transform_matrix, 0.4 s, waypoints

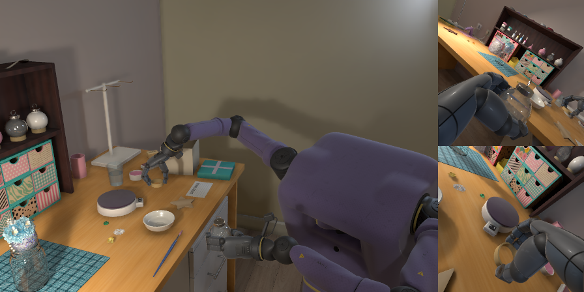R 512 -606 69, 0 0 -100, 81 -58 0, 42, tips 17 8 106, 26 65 106, 7 65 106. L 572 -184 70, -24 -93 -26, -97 25 0, 58, tips 17 -3 106, 26 -77 106, 7 -77 106. Camera 1178 470 682, -63 -69 -36, -74 67 0
right matrix: 0.582 0.813 -0.001 0.512 0.813 -0.582 0.003 -0.606 0.002 -0.003 -1.000 0.069; gripper: 0.042; thumb: 0.017 0.008 0.106; index: 0.026 0.065 0.106; middle: 0.007 0.065 0.106
left matrix: -0.063 -0.968 -0.244 0.572 -0.252 0.252 -0.934 -0.184 0.966 0.002 -0.260 0.070; gripper: 0.058; thumb: 0.017 -0.003 0.106; index: 0.026 -0.077 0.106; middle: 0.007 -0.077 0.106

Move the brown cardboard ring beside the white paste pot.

right matrix: 0.720 0.694 -0.002 0.507 0.694 -0.720 -0.002 -0.704 -0.003 0.000 -1.000 0.060; gripper: 0.027; thumb: 0.017 0.011 0.105; index: 0.026 0.063 0.106; middle: 0.007 0.064 0.106
left gripper: 0.043; thumb: 0.017 -0.012 0.106; index: 0.026 -0.071 0.107; middle: 0.007 -0.073 0.107
